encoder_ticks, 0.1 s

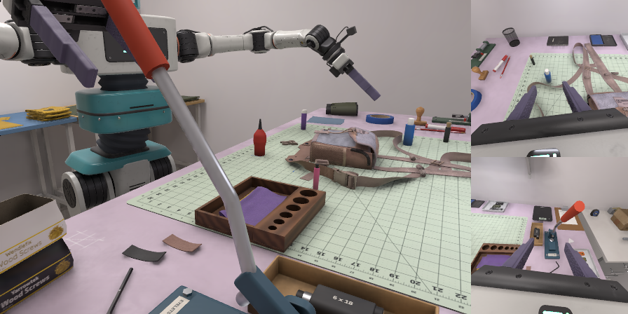R joints 98 60 -81 93 -112 57 32, 681 -340 271, 82 8 -57, 10 -100 0, 80. L joints 105 74 -104 90 -122 57 53, 617 556 163, 66 33 -68, 45 -89 0, 68. Torso joints 387. Base. Camera 1060 -542 291, -66 69 -30, 72 70 0
3165,2736,1122,3103,770,2697,2416,80,3244,2887,864,3072,661,2701,2653,68,387,0,0,2048

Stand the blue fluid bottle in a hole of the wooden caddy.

3164,2737,1121,3104,771,2696,2415,80,3192,2815,859,2919,718,2632,2594,68,387,0,0,2048
